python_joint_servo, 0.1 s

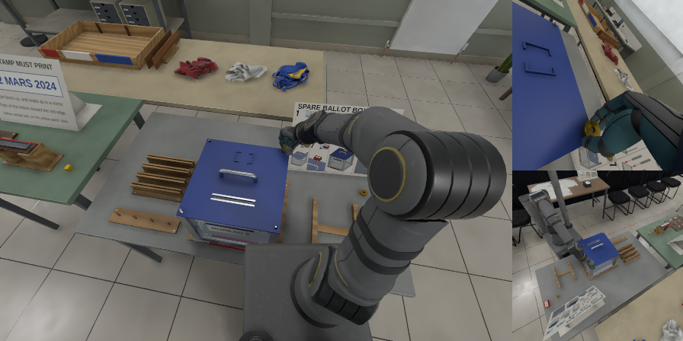R joints 25 9 27 124 37 17 -57, 474 57 263, 0 0 -100, 91 41 0, 20, tips 12 22 104, 17 56 105, 3 54 105. Torso joints 579. Base. Head 0 56. Camera 11 159 819, 56 0 -83, 0 -100 0
arm.servo_j([0.444, 0.157, 0.468, 2.165, 0.652, 0.302, -0.996])
arm.gripper.move(0.020)
arm.move_thumb(0.012, 0.022, 0.104)
arm.move_index(0.017, 0.056, 0.105)
arm.move_middle(0.003, 0.054, 0.105)
torso.move(0.579)
base.move(0.000, 0.000, 0.000)
head.move(-0.001, 0.978)

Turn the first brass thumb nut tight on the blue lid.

arm.servo_j([0.116, 0.111, 0.208, 2.206, 0.195, 0.190, -0.273])
arm.gripper.move(0.005)
arm.move_thumb(0.018, 0.049, 0.094)
arm.move_index(0.017, 0.037, 0.098)
arm.move_middle(0.004, 0.047, 0.102)
